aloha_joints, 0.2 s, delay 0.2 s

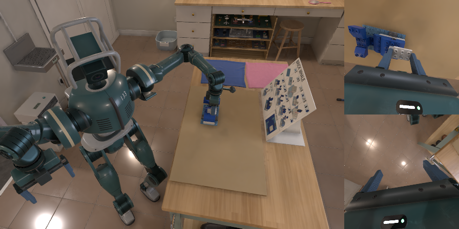R joints -5 127 34 101 -47 105 -150, 339 -340 378, 0 0 -100, 0 100 0, 110. L joints 77 97 -72 117 -87 94 55, 319 454 127, 0 1 -100, 57 -82 -1, 47. Torso joints 389. Base. Camera 854 -283 1008, -54 45 -71, 68 73 -5
[1.345, 1.693, -1.262, 2.044, -1.511, 1.640, 0.966, 0.43, -0.089, 2.212, 0.597, 1.763, -0.824, 1.828, -2.618, 1.00, 0.389, 0.000, 0.000, 0.000]

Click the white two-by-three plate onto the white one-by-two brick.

[1.320, 1.815, -1.289, 2.095, -1.500, 1.584, 0.897, 0.34, -0.088, 2.212, 0.596, 1.764, -0.825, 1.828, -2.618, 1.00, 0.389, 0.000, 0.000, 0.000]
